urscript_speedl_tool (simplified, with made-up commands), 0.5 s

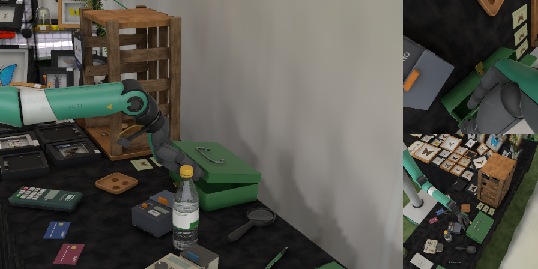R -1 575 1223, 83 53 -19, -21 60 77, 10, tips 22 37 153, 23 81 155, 9 55 93. Camera 677, 1 36 93, 100 -3 0

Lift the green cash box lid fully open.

speedl(in_tool([-0.151, -0.076, -0.017, -0.07, -0.04, 0.08]), a=5)
rq_move(235)
set_thumb([0.000, 0.000, 0.000])
set_index([-0.001, -0.002, 0.001])
set_middle([0.000, 0.000, 0.000])
